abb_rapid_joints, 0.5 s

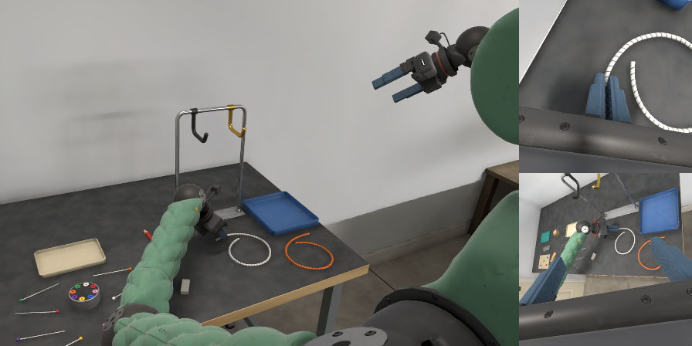R joints 29 67 9 129 -95 82 44, 633 -432 1386, 68 39 -62, 14 -90 -41, 110. L joints 55 5 -56 59 -110 65 -44, 944 -179 869, 9 -59 -80, -99 -16 0, 4. Torso joints 789. Camera -50 469 1678, 71 -55 -44, -58 -81 8
T_ROB_R: MoveAbsJ [28.9,67.5,8.6,128.7,-94.8,81.7,43.6], vmax, fine, tool0;
T_ROB_R: g_MoveTo 110.0;
T_ROB_L: MoveAbsJ [54.8,5.3,-56.4,59.0,-109.9,64.5,-44.3], vmax, fine, tool0;
T_ROB_L: g_MoveTo 4.3;
Set_torso [789.2];

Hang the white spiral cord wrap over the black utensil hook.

T_ROB_R: MoveAbsJ [28.9,67.5,8.7,128.8,-94.7,81.7,43.7], vmax, fine, tool0;
T_ROB_L: MoveAbsJ [57.1,7.3,-56.1,69.5,-112.3,69.2,-32.8], vmax, fine, tool0;
T_ROB_L: g_MoveTo 0.0;
